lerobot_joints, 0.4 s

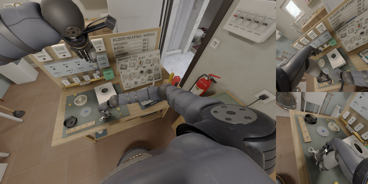R joints 51 19 -87 83 42 -39 39, 497 63 42, -13 16 -98, 78 63 0, 26, tips 15 17 124, 15 74 125, 6 43 70, -10 40 62, -21 39 56. L joints 105 16 -81 102 69 -97 83, 514 -21 460, 0 0 -100, -100 0 0, 96, tips 15 12 123, 21 -106 124, 4 -106 125, -13 -107 122, -28 -104 102. Torso joints 811. Base. Head -27 53. Camera 117 -34 715, 54 -28 -79, -45 -89 0
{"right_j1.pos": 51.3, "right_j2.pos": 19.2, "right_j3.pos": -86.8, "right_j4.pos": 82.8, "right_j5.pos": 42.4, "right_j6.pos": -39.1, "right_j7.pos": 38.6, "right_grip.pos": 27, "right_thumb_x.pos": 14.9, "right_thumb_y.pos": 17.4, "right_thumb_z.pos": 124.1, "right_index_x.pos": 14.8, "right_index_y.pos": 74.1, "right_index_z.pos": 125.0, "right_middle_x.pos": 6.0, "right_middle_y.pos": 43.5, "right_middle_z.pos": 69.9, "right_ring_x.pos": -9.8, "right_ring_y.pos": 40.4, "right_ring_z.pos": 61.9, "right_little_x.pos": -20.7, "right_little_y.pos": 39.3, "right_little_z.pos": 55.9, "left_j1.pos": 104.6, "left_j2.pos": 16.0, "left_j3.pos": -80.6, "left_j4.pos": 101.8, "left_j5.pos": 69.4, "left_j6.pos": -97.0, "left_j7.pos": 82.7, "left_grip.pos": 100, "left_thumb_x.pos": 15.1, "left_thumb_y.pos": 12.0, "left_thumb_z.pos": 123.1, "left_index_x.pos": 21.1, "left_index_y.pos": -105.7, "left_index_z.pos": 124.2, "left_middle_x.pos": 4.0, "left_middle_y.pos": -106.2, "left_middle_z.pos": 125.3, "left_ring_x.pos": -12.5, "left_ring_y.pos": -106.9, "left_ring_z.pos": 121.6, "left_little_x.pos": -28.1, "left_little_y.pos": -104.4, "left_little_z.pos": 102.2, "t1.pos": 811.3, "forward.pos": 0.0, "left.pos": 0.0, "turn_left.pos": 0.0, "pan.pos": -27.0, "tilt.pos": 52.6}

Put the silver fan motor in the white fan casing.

{"right_j1.pos": 52.6, "right_j2.pos": 20.1, "right_j3.pos": -87.6, "right_j4.pos": 84.2, "right_j5.pos": 43.0, "right_j6.pos": -39.2, "right_j7.pos": 39.5, "right_grip.pos": 12, "right_thumb_x.pos": 16.0, "right_thumb_y.pos": 35.2, "right_thumb_z.pos": 121.1, "right_index_x.pos": 17.1, "right_index_y.pos": 57.2, "right_index_z.pos": 122.0, "right_middle_x.pos": 6.0, "right_middle_y.pos": 43.5, "right_middle_z.pos": 65.9, "right_ring_x.pos": -9.7, "right_ring_y.pos": 41.3, "right_ring_z.pos": 57.5, "right_little_x.pos": -20.7, "right_little_y.pos": 39.3, "right_little_z.pos": 52.5, "left_j1.pos": 104.7, "left_j2.pos": 16.0, "left_j3.pos": -80.5, "left_j4.pos": 101.6, "left_j5.pos": 69.5, "left_j6.pos": -97.1, "left_j7.pos": 82.6, "left_grip.pos": 100, "left_thumb_x.pos": 15.1, "left_thumb_y.pos": 12.0, "left_thumb_z.pos": 123.1, "left_index_x.pos": 21.1, "left_index_y.pos": -105.7, "left_index_z.pos": 124.2, "left_middle_x.pos": 4.0, "left_middle_y.pos": -106.2, "left_middle_z.pos": 125.3, "left_ring_x.pos": -12.5, "left_ring_y.pos": -106.9, "left_ring_z.pos": 121.6, "left_little_x.pos": -28.1, "left_little_y.pos": -104.4, "left_little_z.pos": 102.2, "t1.pos": 809.7, "forward.pos": 0.1, "left.pos": 0.0, "turn_left.pos": 0.0, "pan.pos": -27.0, "tilt.pos": 52.6}
